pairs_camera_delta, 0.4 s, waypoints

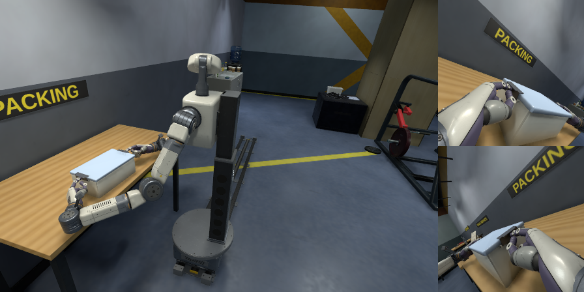R -510 67 1359, -14 64 -75, -93 -36 -13, 0, tips 32 78 94, 29 111 121, 6 41 64, -10 37 59, -22 37 54. L -618 199 1068, 23 -18 96, 88 47 -12, 0, tips 33 -78 94, 29 -111 121, 5 -40 64, -10 -38 59, -22 -38 54. Base. Camera 767, 7 -90 -44

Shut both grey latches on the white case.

R: position x=+4 y=+6 z=-15 rotation rx=-0.1 ry=-0.3 rz=-0.3 thumb thumb_x=+0 thumb_y=+0 thumb_z=+0 index index_x=+1 index_y=-1 index_z=+0 middle middle_x=+0 middle_y=+0 middle_z=+0 ring ring_x=+0 ring_y=+0 ring_z=+0 little little_x=+0 little_y=+0 little_z=+0 | L: position x=+12 y=-5 z=+8 rotation rx=+0.1 ry=+0.0 rz=+0.1 thumb thumb_x=+0 thumb_y=+0 thumb_z=+0 index index_x=+1 index_y=+0 index_z=+0 middle middle_x=+0 middle_y=+0 middle_z=+1 ring ring_x=+0 ring_y=+0 ring_z=+0 little little_x=+0 little_y=+0 little_z=+0 | base forward=+0 left=+0 turn_left=+0.0
